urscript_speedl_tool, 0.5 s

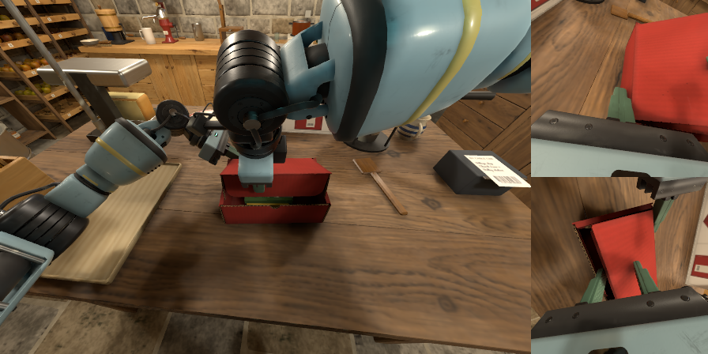R -13 260 257, 1 94 35, 0 -35 94, 49. L -54 333 384, 81 59 -6, 0 -10 -100, 0. Base. Head 0 46. Camera 390, 0 72 69, 100 0 0

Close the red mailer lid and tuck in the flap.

speedl(in_tool([-0.002, -0.004, 0.011, -0.01, 0.00, -0.01]), a=5) # right
rq_move(143) # right
speedl(in_tool([0.000, 0.000, 0.000, 0.00, 0.00, 0.00]), a=5) # left
rq_move(255) # left
set_base([0.000, 0.000, 0.000])
set_head([0.00, 0.00])
